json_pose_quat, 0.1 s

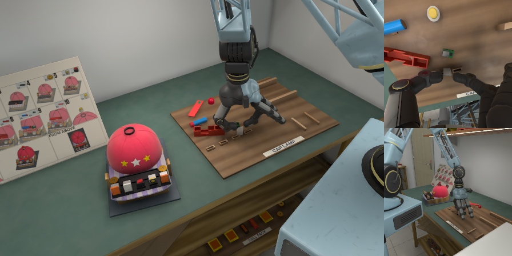R 504 -118 42, -4 -6 -100, -55 -83 7, 20, tips 0 -23 158, 30 124 157, 0 20 160, -30 125 157. Camera 77 481 656, 56 -52 -64, -71 -70 -6
{"arm": {"position": [0.504, -0.118, 0.042], "rotation": [0.033, 0.956, -0.291, -0.012], "gripper": 0.020, "thumb": [0.000, -0.023, 0.158], "index": [0.030, 0.124, 0.157], "middle": [0.000, 0.020, 0.160], "ring": [-0.030, 0.125, 0.157]}}

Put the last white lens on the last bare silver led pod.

{"arm": {"position": [0.504, -0.118, 0.040], "rotation": [0.033, 0.956, -0.290, -0.011], "ring": [-0.030, 0.124, 0.157]}}
